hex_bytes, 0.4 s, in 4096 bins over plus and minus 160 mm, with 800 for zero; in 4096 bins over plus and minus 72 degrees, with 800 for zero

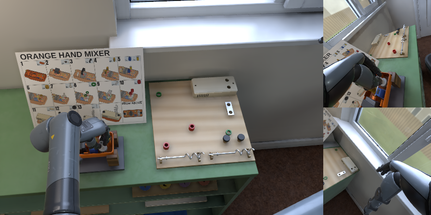R 522 606 579, 0 100 0, -40 0 92, 96, tips 17 -13 122, 29 106 123, 6 107 125, -18 107 121. L -162 869 412, 9 100 1, -67 7 -74, 4, tips 16 -36 124, 24 -55 125, 6 -58 124, -14 -43 57. Camera 1011, 3 84 53, 100 -4 0

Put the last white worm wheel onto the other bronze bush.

800800800800800800000800800800800800800800800800800800800800800800800800800E497F985480B8027C380B8007B980A800800800
